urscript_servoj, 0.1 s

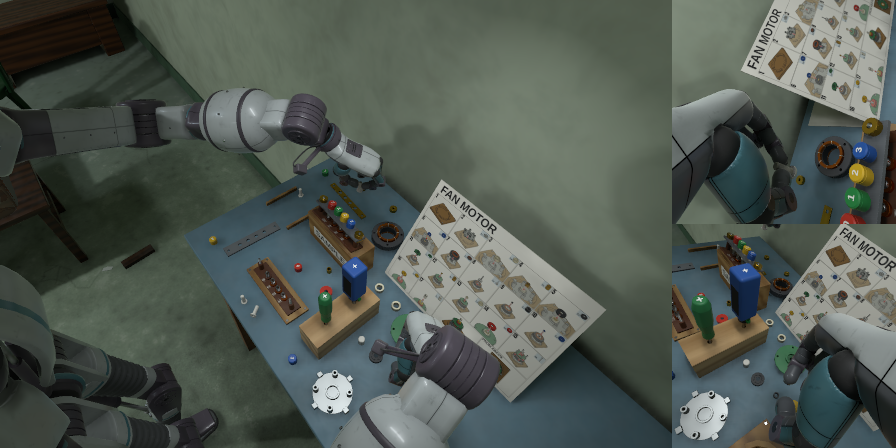R joints 22 43 1 109 69 -98 -12, 534 -359 200, -30 7 -95, 77 61 -20, 8, tips 24 38 133, 26 78 136, 9 54 92. L joints 58 31 -54 101 37 -71 9, 734 44 204, 18 17 -97, -75 66 -3, 0, tips 24 -43 133, 28 -69 135, 9 -54 87. Torso joints 563. Base. Camera 287 -554 999, 32 53 -79, 84 -55 -2
servoj([0.3857, 0.7430, 0.0089, 1.9055, 1.2042, -1.7021, -0.2029]) # right
rq_move(239) # right
set_thumb([0.024, 0.038, 0.133]) # right
set_index([0.026, 0.078, 0.136]) # right
set_middle([0.009, 0.054, 0.092]) # right
servoj([1.0102, 0.5384, -0.9482, 1.7620, 0.6542, -1.2356, 0.1535]) # left
rq_move(255) # left
set_thumb([0.024, -0.043, 0.133]) # left
set_index([0.028, -0.069, 0.135]) # left
set_middle([0.009, -0.054, 0.087]) # left
set_torso([0.563])
set_base([0.000, 0.000, 0.0000])

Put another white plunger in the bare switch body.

servoj([0.3879, 0.7436, 0.0081, 1.9071, 1.2035, -1.7032, -0.2016]) # right
set_index([0.027, 0.078, 0.136]) # right
servoj([0.9795, 0.5603, -0.9532, 1.9158, 0.5510, -1.3698, 0.3474]) # left
rq_move(254) # left
set_thumb([0.025, -0.045, 0.132]) # left
set_index([0.028, -0.067, 0.134]) # left
set_middle([0.009, -0.054, 0.088]) # left
set_base([0.000, 0.000, -0.0003])
